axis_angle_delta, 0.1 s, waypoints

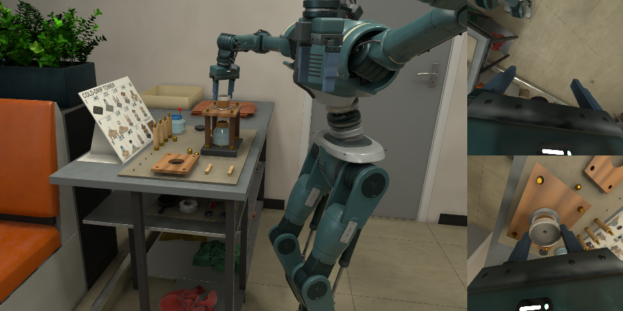R 322 -336 234, 5 -12 -99, 93 38 0, 58. L 290 420 413, 0 0 -100, 0 100 0, 110. Base. Camera 632 1150 534, -22 -91 -34, -97 23 2

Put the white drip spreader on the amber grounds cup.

right position: 0.0 0.0 0.0; rotation: -0.68 -0.11 0.73 0.4; gripper: 7.2
base: 0.0 0.0 0.0
